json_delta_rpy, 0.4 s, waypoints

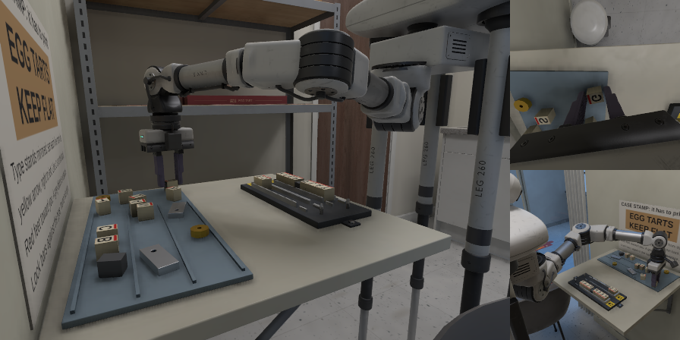R 769 -194 34, 0 0 -100, -98 -18 0, 33. Base. Camera 913 515 194, -45 -87 -20, -88 47 -2

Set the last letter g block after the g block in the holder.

{"arm": {"position": {"x": 0.2, "y": -0.6, "z": 7.6}, "grip": 0.15}, "base": {"forward": 0.0, "left": -0.2, "turn_left": 0.0}}
